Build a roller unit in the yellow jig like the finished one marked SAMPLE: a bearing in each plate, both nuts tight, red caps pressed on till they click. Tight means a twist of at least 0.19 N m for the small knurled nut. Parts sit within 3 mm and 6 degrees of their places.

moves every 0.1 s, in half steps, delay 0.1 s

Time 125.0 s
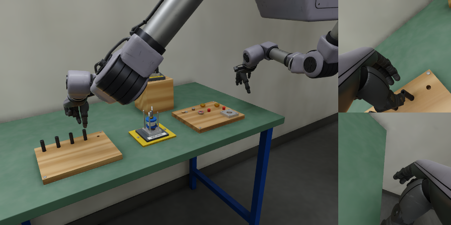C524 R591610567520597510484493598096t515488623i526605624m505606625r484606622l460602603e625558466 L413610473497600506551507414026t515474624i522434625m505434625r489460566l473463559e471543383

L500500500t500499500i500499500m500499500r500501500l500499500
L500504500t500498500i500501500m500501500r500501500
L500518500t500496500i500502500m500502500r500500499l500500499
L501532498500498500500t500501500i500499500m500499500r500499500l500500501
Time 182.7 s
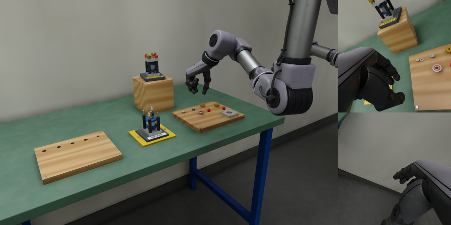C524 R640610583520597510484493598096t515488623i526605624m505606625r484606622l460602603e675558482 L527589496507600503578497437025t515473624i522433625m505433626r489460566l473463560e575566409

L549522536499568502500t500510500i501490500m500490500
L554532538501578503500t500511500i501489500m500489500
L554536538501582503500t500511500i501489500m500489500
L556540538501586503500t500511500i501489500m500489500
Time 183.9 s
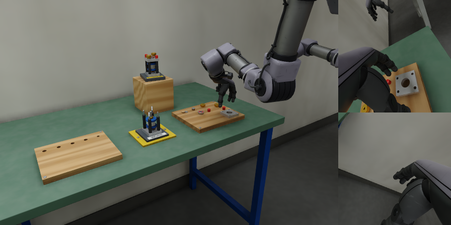C524 R641610583520597510484493598096t515488623i526605624m505606625r484606622l460602603e675558482 L559611519500600499427499432074t515498624i525409625m505409626r489460566l473463560e572564433

L525534514501528498500
L511520506500512500500
hold
L500500500
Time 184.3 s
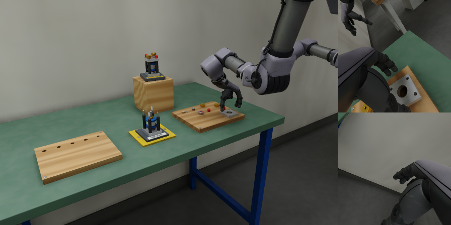C524 R641610583520597510484493598096t515488623i526605624m505606625r484606622l460602603e675558482 L564618523500600500412500452074t515498624i525409625m505409626r489460566l473463560e573562441

hold
hold
hold
hold
L497500501
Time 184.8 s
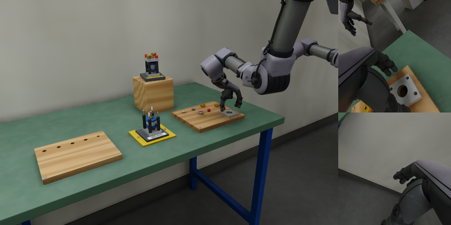C524 R641610583520597510484493598096t515488623i526605624m505606625r484606622l460602603e675558482 L564618523500600500412500452074t515498624i525409625m505409626r489460566l473463560e573562441

hold
hold
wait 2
L503504499
L503508499
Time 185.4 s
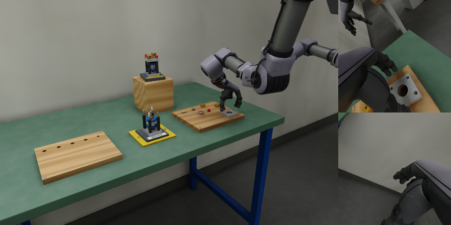C524 R641610583520597510484493598096t515488623i526605624m505606625r484606622l460602603e675558482 L564618523500600500412500452074t515498624i525409625m505409626r489460566l473463560e573562441

L503512499
L500512500
L499510502
L500510500
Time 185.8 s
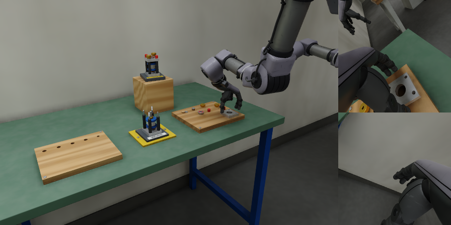C524 R641610583520597510484493598096t515488623i526605624m505606625r484606622l460602603e675558482 L564621523500600500412500452074t515498624i525409625m505409626r489460566l473463560e573562441

L500510500
L500512500
L500512500
L500512500
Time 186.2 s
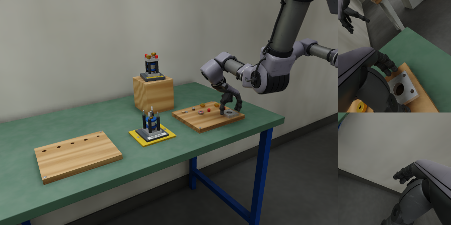C524 R641610583520597510484493598096t515488623i526605624m505606625r484606622l460602603e675558482 L564623523500600500412500452074t515498624i525409625m505409626r489460566l473463560e573562442

L500510500
L500510500
hold
L500500500m500499500
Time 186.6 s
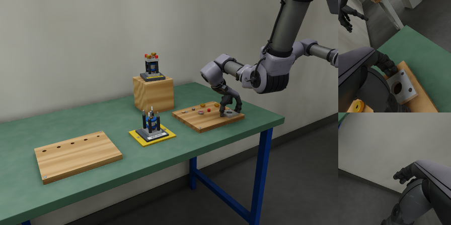C524 R641610583520597510484493598096t515488623i526605624m505606625r484606622l460602603e675558482 L564625523500600500412500452074t515498624i525409625m505409625r489460566l473463560e573562442

L498498499
hold
hold
hold
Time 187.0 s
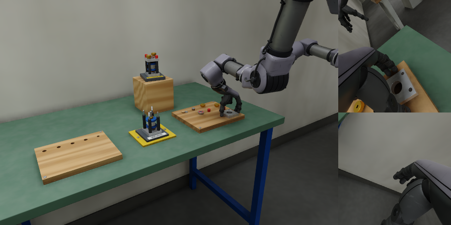C524 R641610583520597510484493598096t515488623i526605624m505606625r484606622l460602603e675558482 L564625523500600500412500452074t515498624i525409625m505409625r489460566l473463560e573562442

hold
Lt500498500i500502500m500502500
Lt500495500i500505500m500505500
Lt500495500m500505500
Lt500495500i500505500m500505500
Lt500495500i500505500m500505500
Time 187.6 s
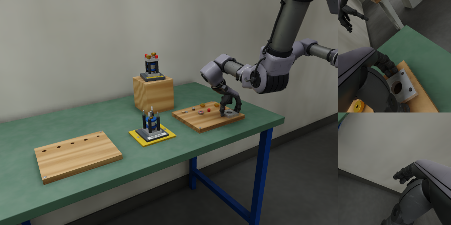C524 R641610583520597510484493598096t515488623i526605624m505606625r484606622l460602603e675558482 L564625523500600500412500452065t515493624i524414625m505413625r489460566l473463560e573562442

Lt500495500i500505500m500505500
Lt500495500i500505500m500505500
Lt500496500i500505500m500505500
Lt500497500i500501500m500501500
Lt500490499i500504499m500503499r500500498l500499498
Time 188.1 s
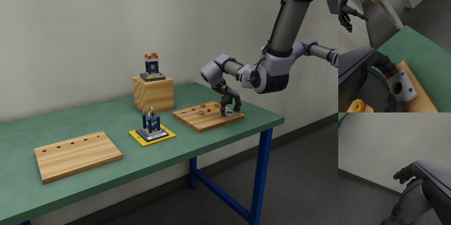C524 R641610583520597510484493598096t515488623i526605624m505606625r484606622l460602603e675558482 L564625523500600500412500452055t515490624i524419626m505419626r489460566l473463560e573562442

Lt501483498i500507499m500506498r500500497l500500497
Lt501482498i499508499m500508498r500500497
L500498500t501482498i499510499m500510498r500500497l500500498
L500490500r500500497l500500498
L501480498r500500497l500500498
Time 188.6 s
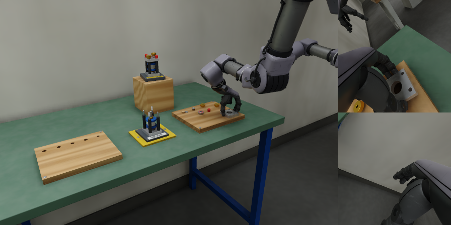C524 R641610583520597510484493598096t515488623i526605624m505606625r484606622l460602603e675558482 L564625523500600500412500452053t515487624i524419625m505419625r489460562l473463556e573562442

L500474500r500500497l500500498
L500474500
Lr500499497l500499498
hold
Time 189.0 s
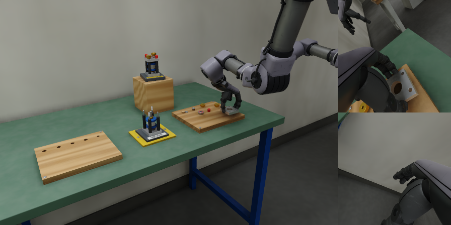C524 R641610583520597510484493598096t515488623i526605624m505606625r484606622l460602603e675558482 L564620523500600500412500452053t515488624i524420625m505420625r489460559l473462554e573562441

L500498500
L499498502t502481497r500499499l500499499
hold
hold
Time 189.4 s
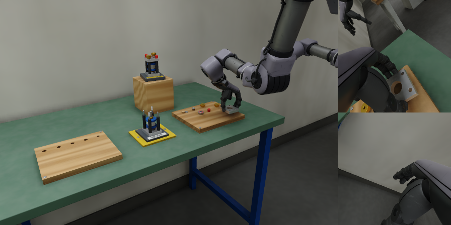C524 R641610583520597510484493598096t515488623i526605624m505606625r484606622l460602603e675558482 L564619523500600500412500452053t515488624i524420625m505420625r488458556l473461552e573562441

Lr500499500l500499499
L502500501
hold
hold
hold
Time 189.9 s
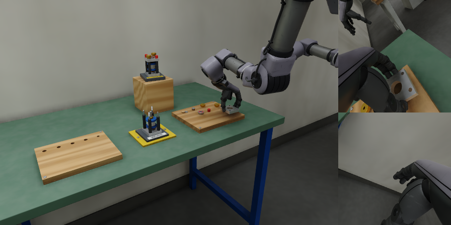C524 R641610583520597510484493598096t515488623i526605624m505606625r484606622l460602603e675558482 L565620523500600500412500452053t515488624i524420625m505420625r488457556l472460551e573562441

L477482493
L453466484
L426460474500498500500
L412462467
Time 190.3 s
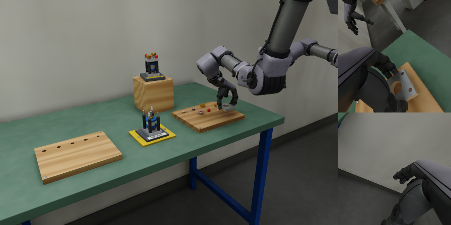C524 R641610583520598510484493598096t515488623i526605624m505606625r484606622l460602603e675558482 L558615521500600500412500452053t515488624i524420625m505420625r488457556l472460551e569562440

L403462463
L399464462498498499500
L398466464
L398468464500498500500
